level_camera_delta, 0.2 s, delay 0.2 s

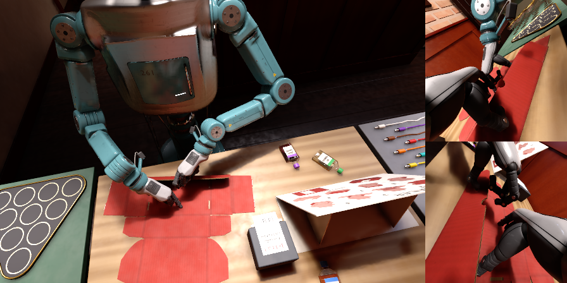R -217 796 299, 0 100 -1, 91 0 -40, 72, tips 15 -12 123, 16 106 124, 6 44 75. L -142 761 353, -18 95 -24, 56 30 77, 30, tips 15 -16 107, 16 -78 107, 6 -44 74. Base. Camera 808, -5 82 57, 100 6 0

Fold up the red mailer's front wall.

R495515503501499500485t496507502i502493502m500500501 L492487538492529508501t500501500i500500500m500500499 B500500500
